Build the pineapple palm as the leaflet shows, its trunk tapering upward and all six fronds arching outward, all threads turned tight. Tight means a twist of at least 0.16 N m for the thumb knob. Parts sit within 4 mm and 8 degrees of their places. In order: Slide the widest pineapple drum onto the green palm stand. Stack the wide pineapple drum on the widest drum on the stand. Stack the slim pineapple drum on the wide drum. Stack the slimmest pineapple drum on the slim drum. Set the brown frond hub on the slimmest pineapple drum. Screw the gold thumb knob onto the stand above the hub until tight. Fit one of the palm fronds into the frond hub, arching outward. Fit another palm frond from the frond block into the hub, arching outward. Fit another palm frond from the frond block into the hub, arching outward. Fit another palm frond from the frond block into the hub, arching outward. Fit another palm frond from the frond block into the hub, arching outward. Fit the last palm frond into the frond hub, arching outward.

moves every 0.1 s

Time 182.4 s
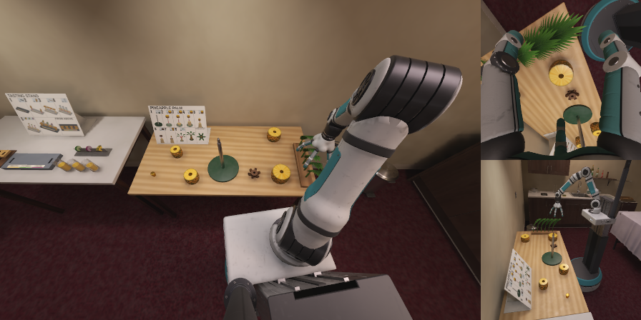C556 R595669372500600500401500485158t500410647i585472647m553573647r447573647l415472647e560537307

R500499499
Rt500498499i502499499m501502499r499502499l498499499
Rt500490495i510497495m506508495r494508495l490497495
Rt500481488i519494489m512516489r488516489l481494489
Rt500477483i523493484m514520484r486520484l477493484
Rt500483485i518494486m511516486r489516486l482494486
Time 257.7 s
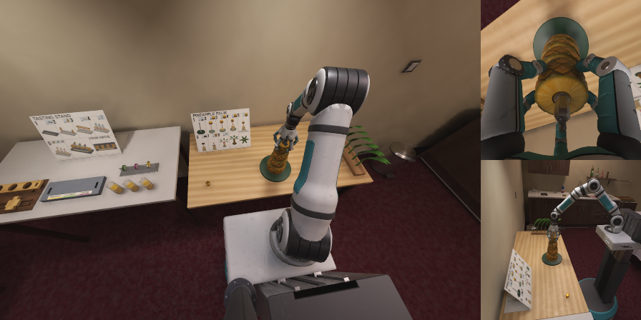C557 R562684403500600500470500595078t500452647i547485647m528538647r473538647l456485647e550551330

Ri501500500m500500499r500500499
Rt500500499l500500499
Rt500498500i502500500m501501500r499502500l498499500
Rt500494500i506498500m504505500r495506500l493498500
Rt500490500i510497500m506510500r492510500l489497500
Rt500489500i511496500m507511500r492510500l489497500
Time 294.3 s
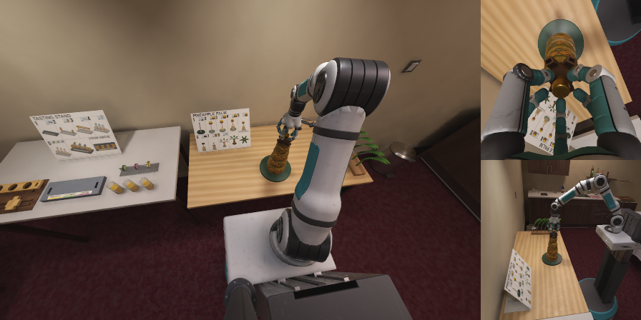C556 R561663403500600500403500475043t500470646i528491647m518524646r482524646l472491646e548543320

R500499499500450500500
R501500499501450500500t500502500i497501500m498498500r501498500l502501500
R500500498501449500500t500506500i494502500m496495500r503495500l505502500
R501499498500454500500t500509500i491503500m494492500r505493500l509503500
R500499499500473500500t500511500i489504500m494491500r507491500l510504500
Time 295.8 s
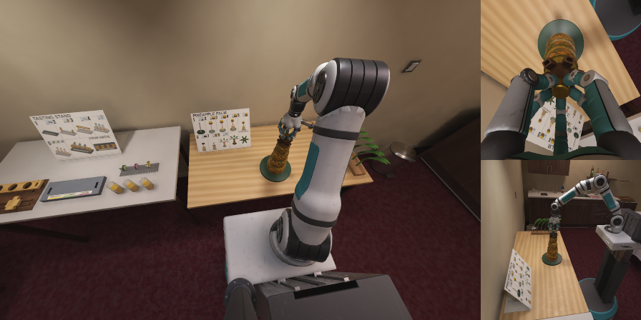C557 R561664403500600500400500504023t500480645i519494646m512516645r488516645l481494645e548543320

R500498499501551500500
R500498499501551500500
R500497499500551501500
R501497499500551501500
R501497499500551500500
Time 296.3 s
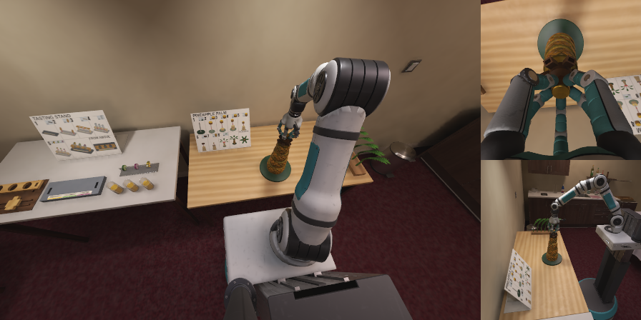C557 R561664403500600500448500585023t500480645i519494646m512516645r489516645l481494645e548543319

R500497499500550500500
R500497499500550500500
R501497499500551500500
R501497499500551500500
R500497498500551500500
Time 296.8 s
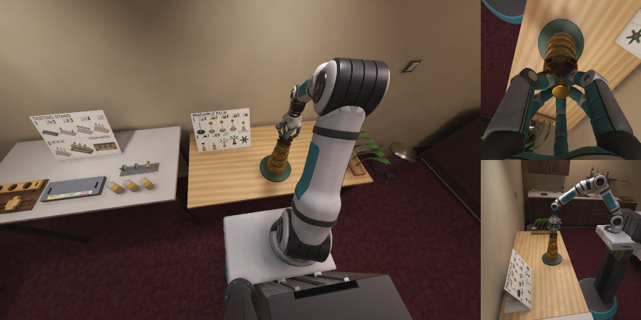C557 R561664403500600500540500592023t500480645i519494646m512516645r489516645l481494645e548543320

R500497498500551500500r509485491l518503490
R501497499501551500500
R500497498501551500500
R500497498500550500500
R500497499500550501500
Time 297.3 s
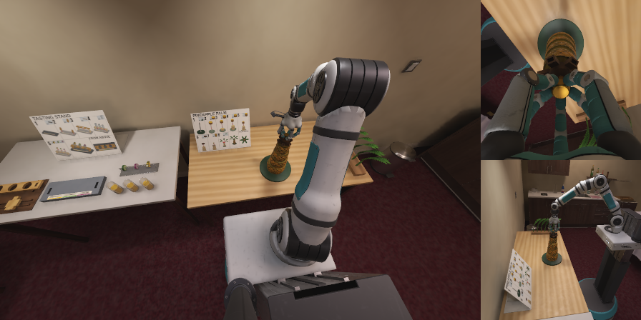C557 R561664402500600500598500519023t500480645i519494646m511516645r488516645l481494645e548543319

R500497498500551501500
R500497498500551500500
R500497499500551500500
R500497499500551500500
R500497499500551500500
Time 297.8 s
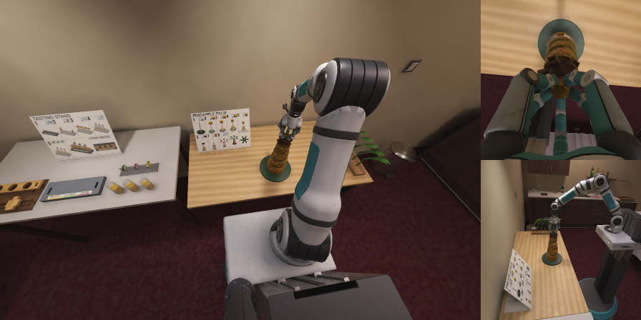C557 R561664403500600500571500429023t500480645i519494646m511516645r488516645l481494645e548543320

R500497499500550500500
R500497499500550500500
R500497499500544500500
R500497499500525500500
R500497499500508500500
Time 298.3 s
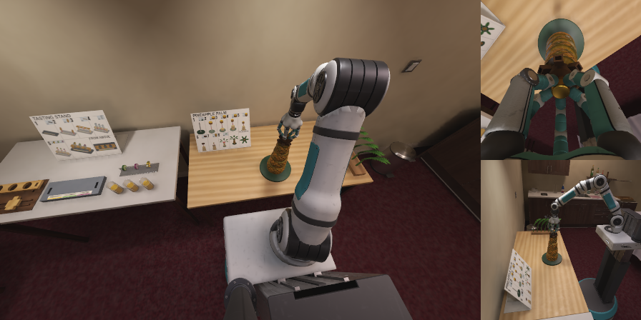C557 R561664403500600500508500400023t500480645i519494646m511516645r488516645l481494645e548543320

Rt500509495i485505491m492489492r507489493l514502492
Rt500508496i487504493m493491494r506491494l512502494
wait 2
R500496499m493490494
R499495499
Ri486504492r506490494l513502493
Rt500510495i484505491m491488492r507488493l515503492
Rt500511494i482505489m490486490r509486491l517503490
Rm490486491r509487492l516503491
R500495499t500505498i492502496m495494497r504494497l508502497
R500494499t500499500i501500500m500501500r500501500l499500500
Rr500501500
